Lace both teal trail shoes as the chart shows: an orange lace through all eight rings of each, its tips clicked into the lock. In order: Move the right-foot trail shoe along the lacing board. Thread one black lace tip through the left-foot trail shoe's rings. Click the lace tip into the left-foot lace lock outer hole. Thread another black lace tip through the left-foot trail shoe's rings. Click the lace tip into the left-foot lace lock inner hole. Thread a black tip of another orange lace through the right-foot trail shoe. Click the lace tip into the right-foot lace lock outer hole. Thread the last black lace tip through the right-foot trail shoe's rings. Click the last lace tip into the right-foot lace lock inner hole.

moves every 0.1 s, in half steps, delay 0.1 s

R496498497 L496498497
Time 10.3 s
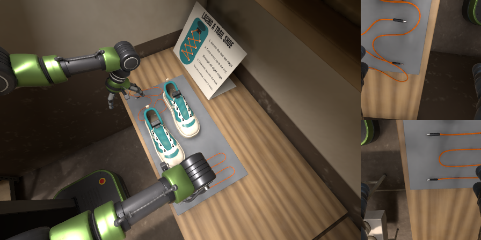C565 R494664256500600500587500550126t500425646i512574647m488574647e439577224 L439664352500600500413500450126t500575645i512426647m488426647e384577320

R493500508506492499500 L498498496501498497500
R489506523514480498500 L499500494503496496500
R483508535522470494500 L501500493504494494500
R480510541523466493500 L500502491505494493500
R477508540523464493500 L500502491505494493500
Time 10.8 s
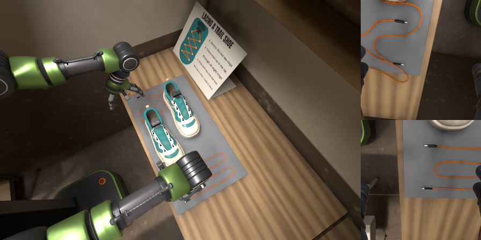C565 R493665261501600508580494559126t500425646i512574647m488574647e436579224 L440664351502600501414502448126t500575645i512426647m488426647e382579319

R477508540523462493500 L502500490505494493500
R476506538523460493500 L501500488505494493500
R473506535523460493500 L502500490505494491500
R472502534522460494500 L499500489503494492500
R469500533522460494500 L499498489503494492500
